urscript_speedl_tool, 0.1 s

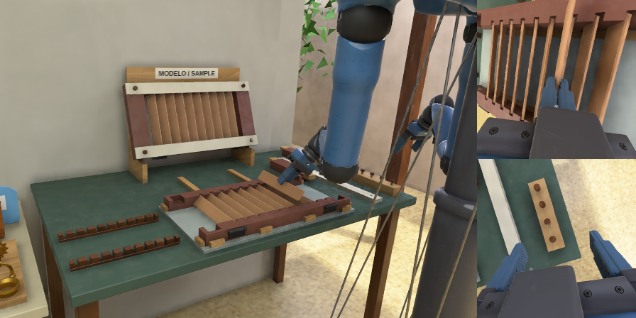R 675 377 1466, -22 85 47, 90 0 43, 94. L 182 475 1296, -64 77 0, 69 57 45, 6. Base. Camera 558, 2 30 96, 100 -5 0

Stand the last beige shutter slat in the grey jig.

speedl(in_tool([0.000, 0.000, 0.000, 0.00, 0.00, 0.00]), a=5) # right
rq_move(0) # right
speedl(in_tool([0.051, 0.188, -0.126, 0.28, 0.01, 0.07]), a=5) # left
rq_move(255) # left
set_base([0.000, 0.000, 0.00])
